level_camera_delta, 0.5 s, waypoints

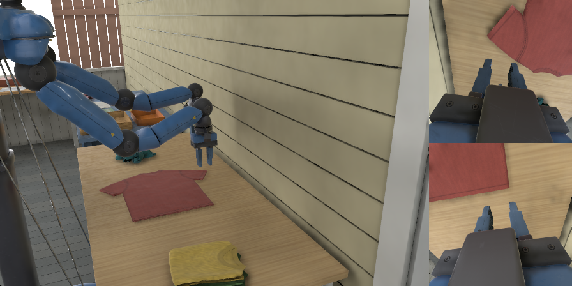R -54 568 1410, 0 100 0, 93 0 37, 32. L -99 568 1732, 0 100 0, -93 0 -38, 32. Base. Camera 753, -1 33 95, 100 3 0

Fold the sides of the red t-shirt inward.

R502636498500500500500 L502635499 B500500500
